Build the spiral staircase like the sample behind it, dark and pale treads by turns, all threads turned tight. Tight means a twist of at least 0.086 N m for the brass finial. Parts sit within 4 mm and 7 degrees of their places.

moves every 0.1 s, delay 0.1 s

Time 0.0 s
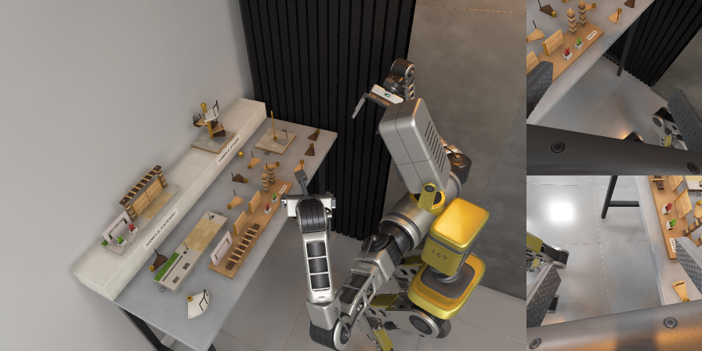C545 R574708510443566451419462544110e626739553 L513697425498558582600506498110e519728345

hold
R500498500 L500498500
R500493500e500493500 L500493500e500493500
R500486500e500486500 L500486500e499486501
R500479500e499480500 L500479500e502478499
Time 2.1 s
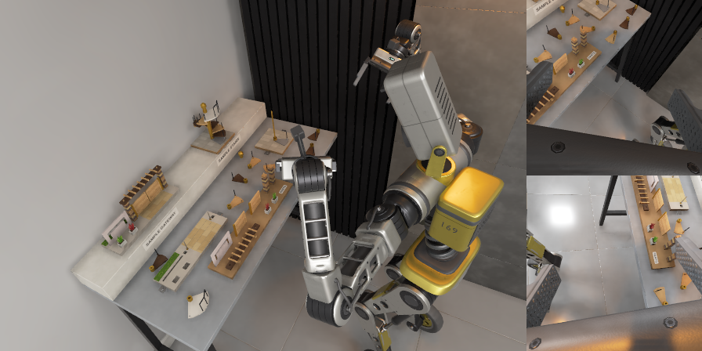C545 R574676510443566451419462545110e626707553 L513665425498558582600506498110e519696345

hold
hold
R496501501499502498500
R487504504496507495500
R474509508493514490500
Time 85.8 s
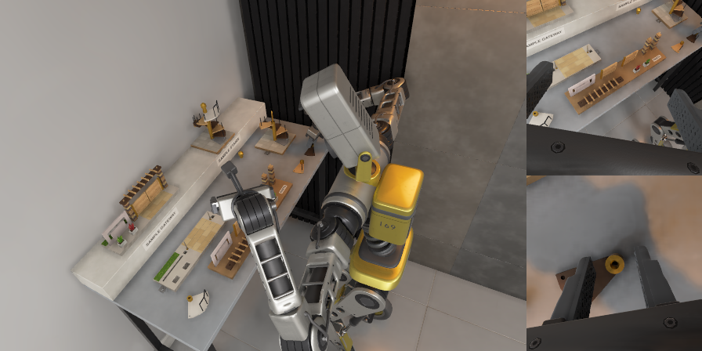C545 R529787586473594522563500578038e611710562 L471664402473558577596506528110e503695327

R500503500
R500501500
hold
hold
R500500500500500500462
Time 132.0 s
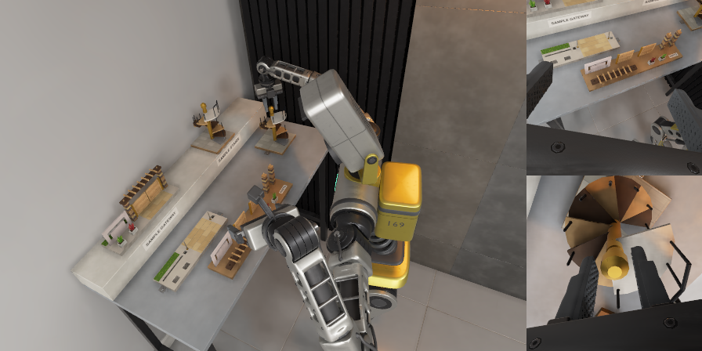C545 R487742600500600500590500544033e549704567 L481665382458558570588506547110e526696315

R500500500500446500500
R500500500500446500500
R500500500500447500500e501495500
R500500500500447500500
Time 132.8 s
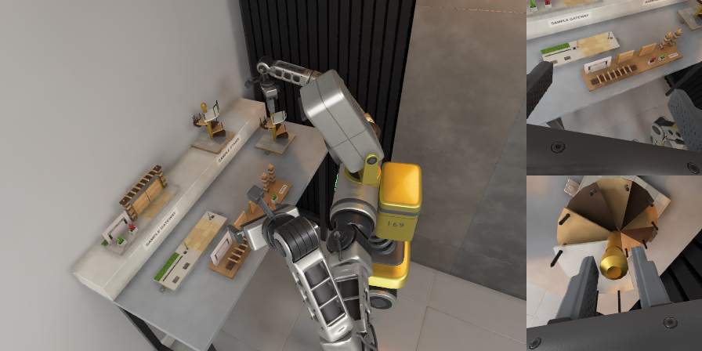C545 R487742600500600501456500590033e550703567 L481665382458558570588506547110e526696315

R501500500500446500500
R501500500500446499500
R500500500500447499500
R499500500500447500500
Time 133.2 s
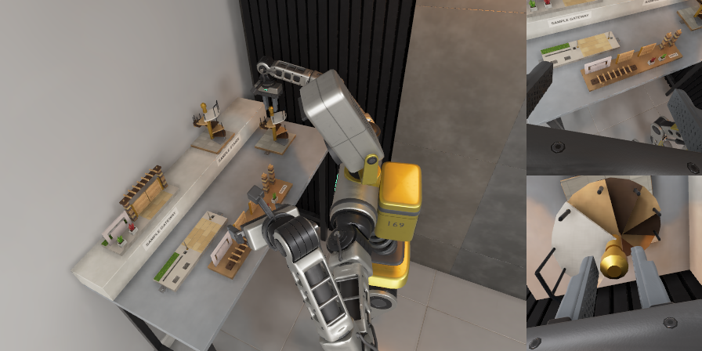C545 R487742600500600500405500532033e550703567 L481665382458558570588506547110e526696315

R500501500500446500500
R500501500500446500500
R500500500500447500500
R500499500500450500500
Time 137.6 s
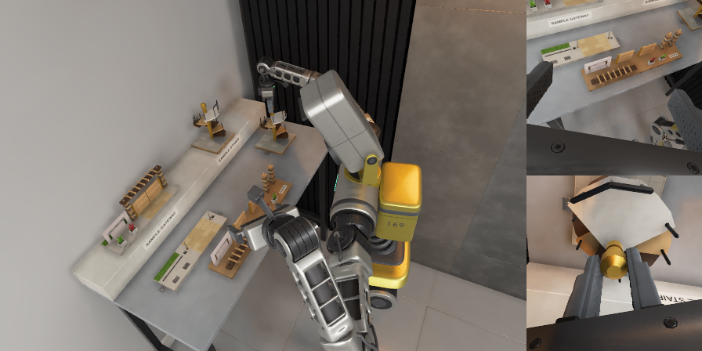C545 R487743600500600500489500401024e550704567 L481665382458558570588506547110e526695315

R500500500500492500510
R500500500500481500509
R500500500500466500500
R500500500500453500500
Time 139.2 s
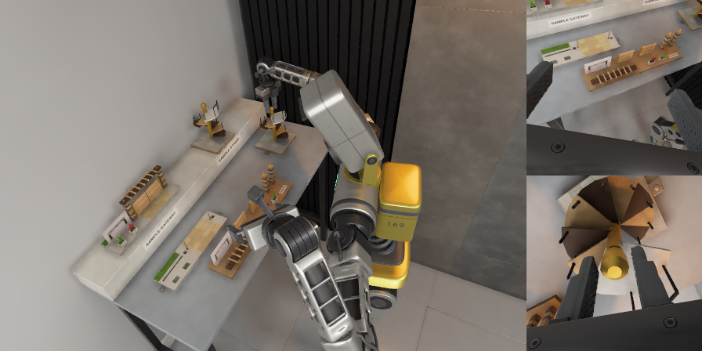C545 R487743600500600500559500581033e549703567 L481665382458558570588506547110e526695315

R500500500500446500500
R500500500500447500500
R500500500500447500500
R500500500500446500500
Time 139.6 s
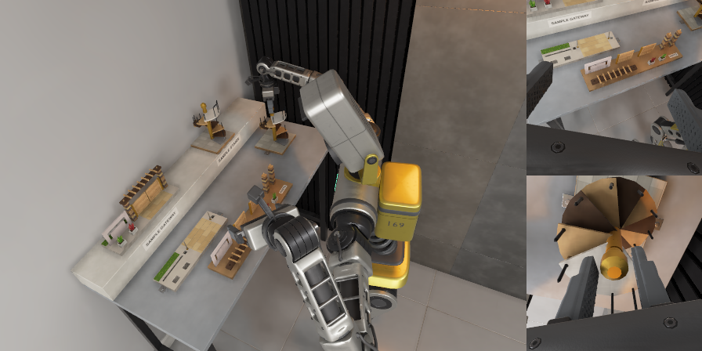C545 R487743600500600500484500599033e549703567 L481665382458558570588506547110e526696315

R500500500500446500500
R500500500500447500500
R500500500500447500500
R500500501499446500500
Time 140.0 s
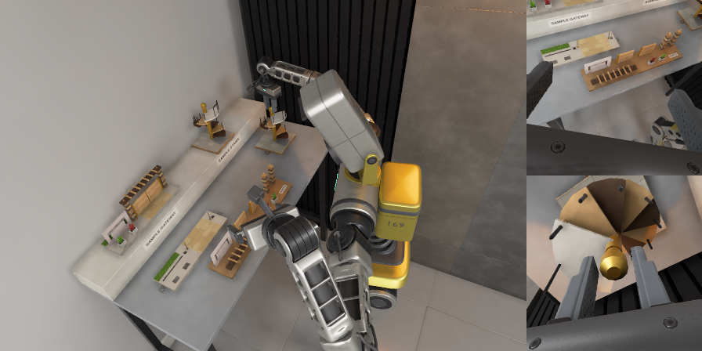C545 R487743600500600501425500566033e550703567 L481665382458558570588506547110e526696315

R500500501499446500500
R500500500500447500500
R500500499500447500500
R500500500500446500500
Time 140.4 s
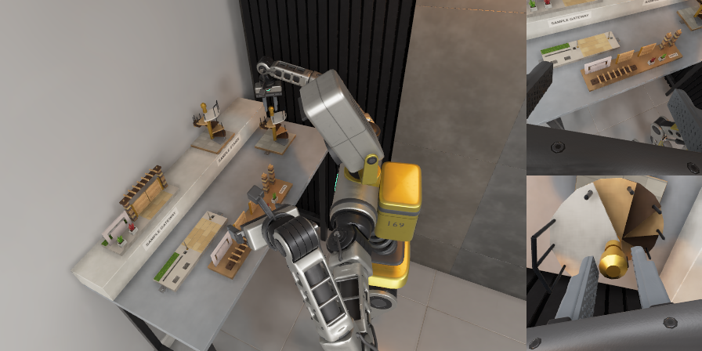C545 R487743600500600500401500483033e550703567 L481665382458558570588506547110e526696315

R500500500500446500500
R500500500500450500500e500496500
R500500500500469500500
R500499500500488500500
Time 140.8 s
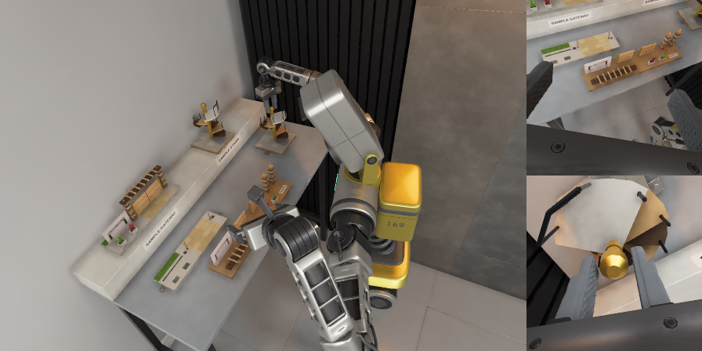C545 R487743600500600500431500428033e550703567 L481665382458558570588506547110e526696315

hold
R500500500500500500485
hold
hold
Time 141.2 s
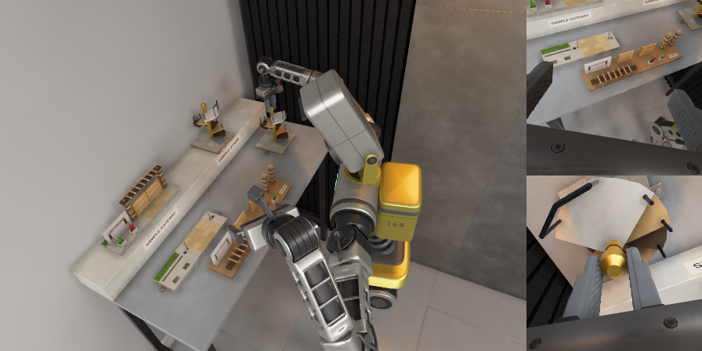C545 R487743600500600500434500425024e550702567 L481665382458558570588506547110e526696315

hold
R500500500500504500500
R500500500500523500490
R500500500500543500500
R500500500500553500500
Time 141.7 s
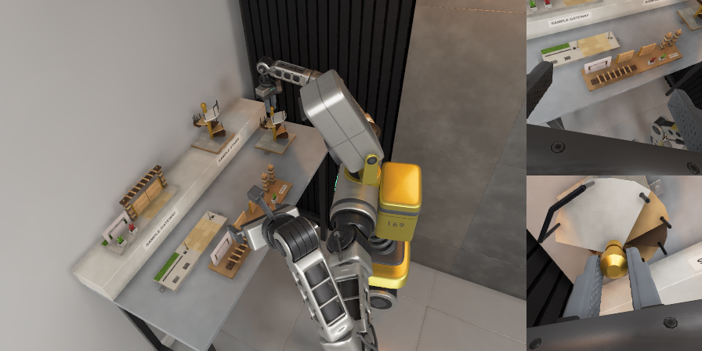C545 R487743600500600500419500442024e550703567 L481665382458558570588506547110e526696315

R500500500500554500500
R500500500500555500500
R500500500500555500500
R500500500500555500500
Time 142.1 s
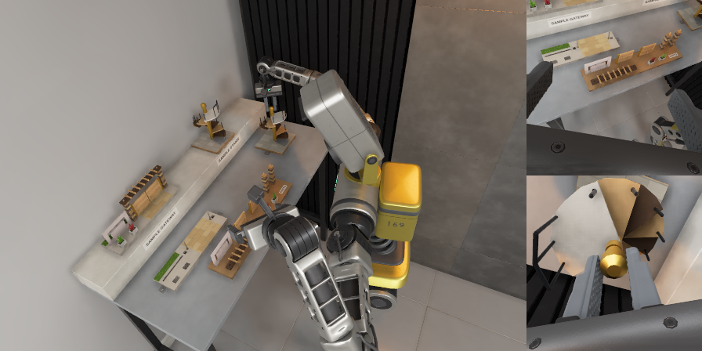C545 R487743600500600500400500508024e550703567 L481665382458558570588506547110e526696315

R500500500500555500500
R499500500500555500500
R499500500500555500500
R499500500500555500500
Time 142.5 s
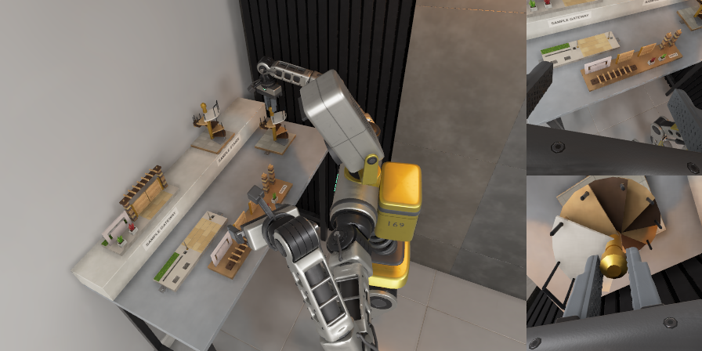C545 R487743600500600500437500577024e550704567 L481665382458558570588506547110e526696315

R499500500500555500500e499496500
R499500500500555500500
R499500500500555500500
R499500501500555500500
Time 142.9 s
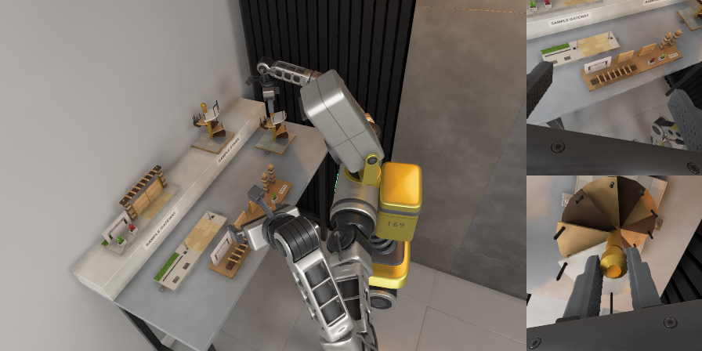C545 R487743600500600500522500598024e550703567 L481665382458558570588506547110e526696315

R499500501500555500500
R499500501500555500500
R499500501500555500500
R499500501500555500500
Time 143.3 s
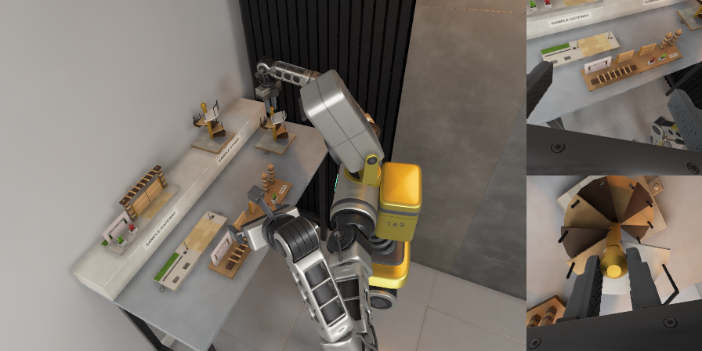C545 R487743600500600500580500560024e550703567 L481665382458558570588506547110e526696315

R499500501500555500500
R499500501500555500500
R500500501501555500500
R500500501501555500500
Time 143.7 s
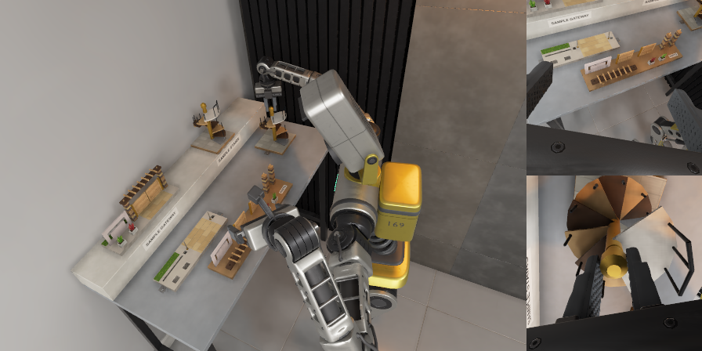C545 R487743600500600500597500474024e549704567 L481665382458558570588506547110e526696315

R500500501500556500500
R500500501500556500500
R500500501500555500500e500496500
R500500501500555500500
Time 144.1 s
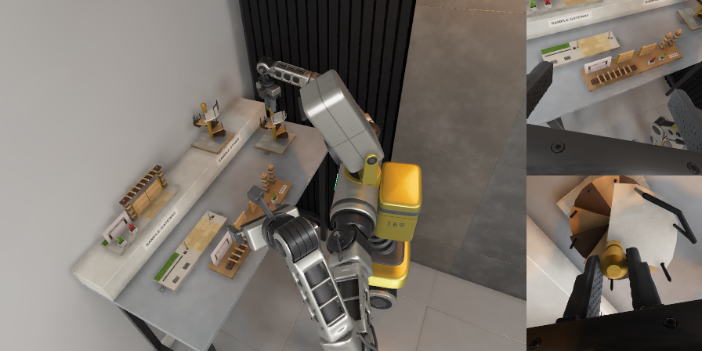C545 R487743600500600500556500417024e549704567 L481665382458558570588506547110e526696315

R500500501500551500500
R500500501500532500500
R500500500500512500500
hold
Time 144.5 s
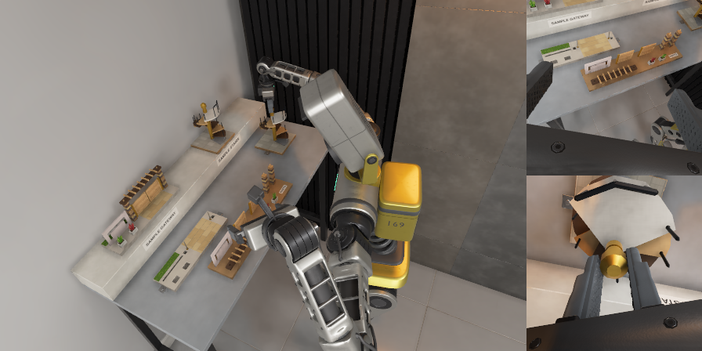C545 R487743600500600500491500400024e549704567 L481665382458558570588506547110e526696315

hold
R500500500500492500510
R500500500500481500509
R500500500500466500500
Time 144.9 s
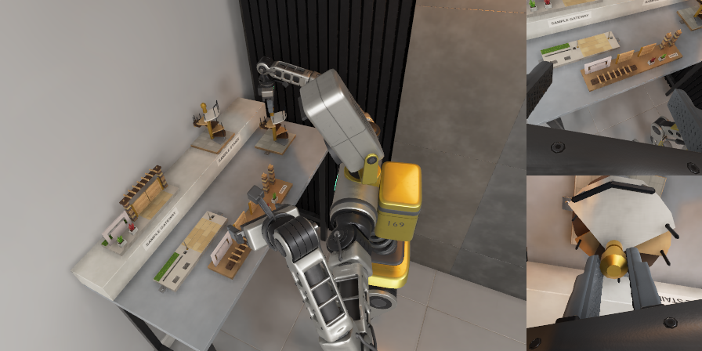C545 R487743600500600500498500400034e549704567 L481665382458558570588506547110e526696315

R500500500500454500500
R500500500500449500500
R500500500500447500500
R500500500500447500500
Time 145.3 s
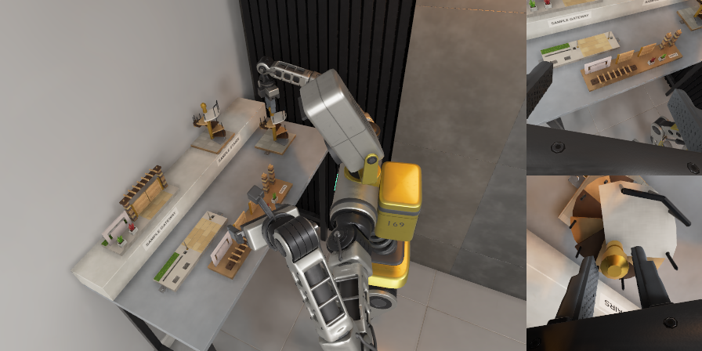C545 R487743600500600500560500420033e549704567 L481665382458558570588506547110e526696315

R500500500500447500500
R500500500500447500500
R500500500500447500500
R500500500500447500500
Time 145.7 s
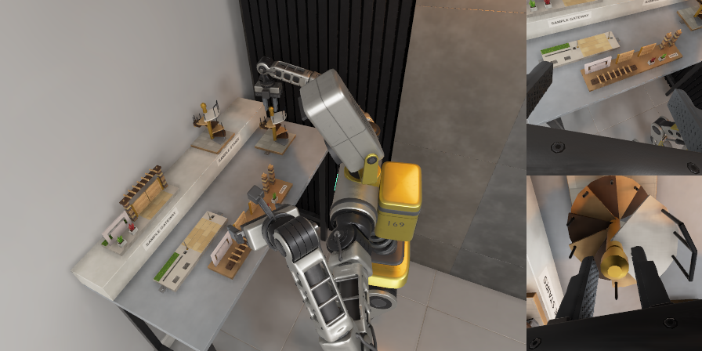C545 R487743600500600500599500486033e549704567 L481665382458558570588506547110e526696315

R500500500500447500500
R500500500500447500500
R500500500500447500500
R500500500500447500500
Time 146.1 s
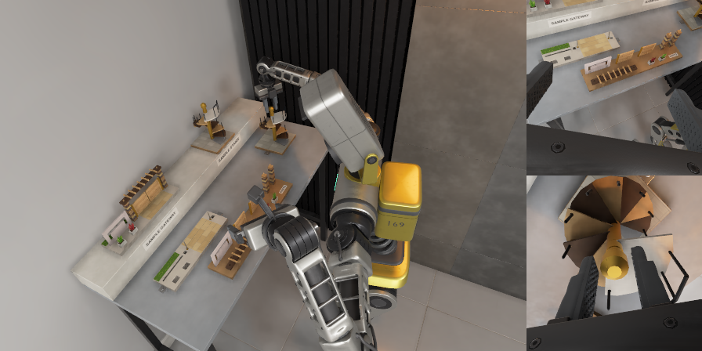C545 R487743600500600500586500551033e549704567 L481665382458558570588506547110e526696315

R500500500500447500500
R500500500500447500500
R500500500500447500500e501496500
R500500501500447500500
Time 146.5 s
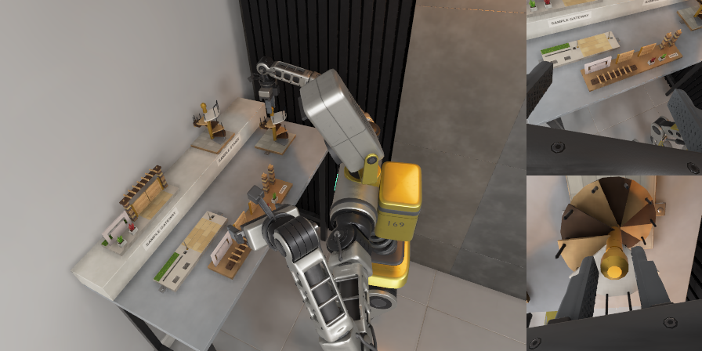C545 R487743600500600500515500599033e549703567 L481665382458558570588506547110e526696315

R500500501500447500500
R500500500499447500500
R500500499499447500500
R500500500500447500500
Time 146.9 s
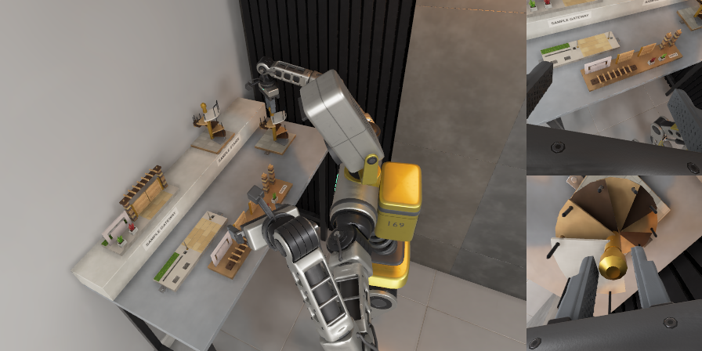C545 R487743600500600500450500586033e549703567 L481665382458558570588506547110e526695315

R500500500500447500500
R500500500500447500500
R500500500500447500500
R500500500500447500500
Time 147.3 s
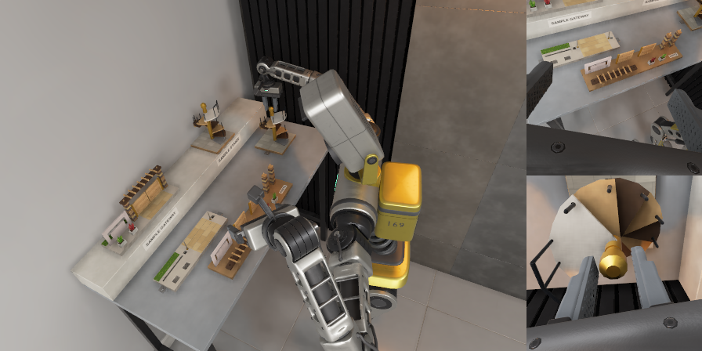C545 R487743600500600500403500526033e549703567 L481665382458558570588506547110e526696315

R500500500500451500500
R500500500500469500500
R500500500500488500500
hold
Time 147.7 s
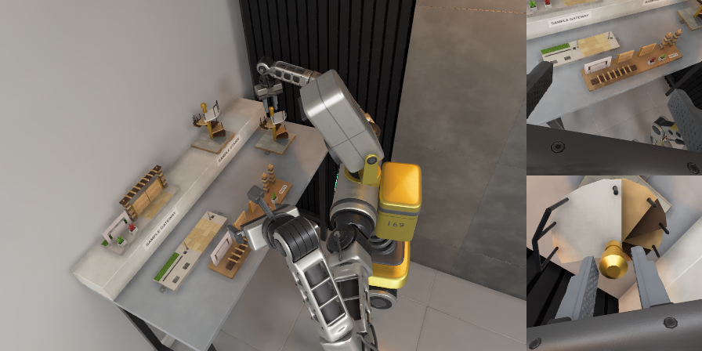C545 R487743600500600500407500462033e550703567 L481665382458558570588506547110e526696315

R500500500500500500485
hold
hold
R500500500
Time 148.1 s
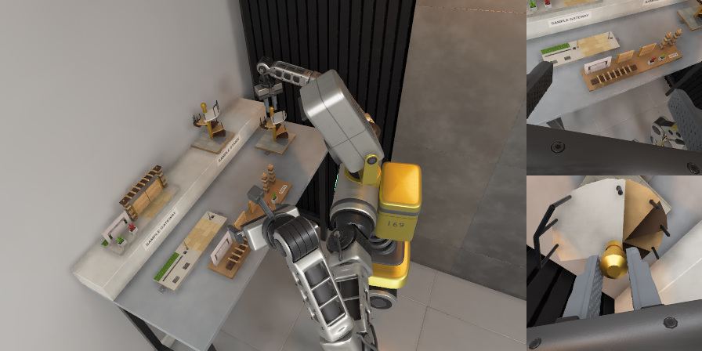C545 R487743600500600500408500460024e550703567 L481665382458558570588506547110e526696315

R500500500500504500500
R500500500500522500500
R500500500500541500490
R500500500500550500500
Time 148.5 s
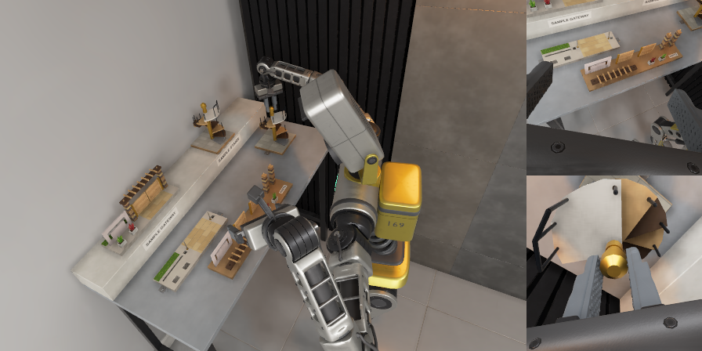C545 R487743600500600500402500481024e550704567 L481665382458558570588506547110e526696315

R500500500500552500500e500497500
R500500500500552500500
R500500500500552500500
R499500500500552500500
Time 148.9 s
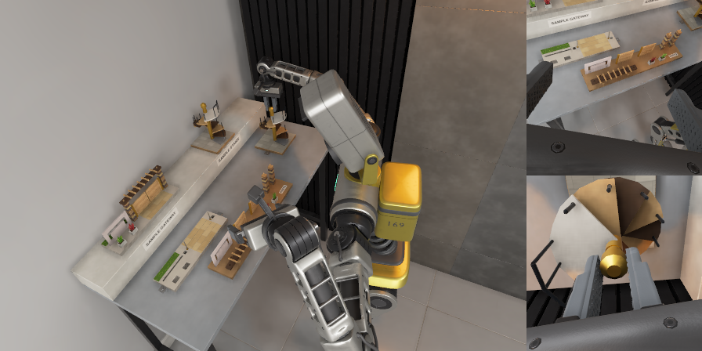C545 R487743600500600500411500545024e550703567 L481665382458558570588506547110e526695315

R499500500500552500500
R499500500500552500500
R499500500500552500500
R499500500500552500500
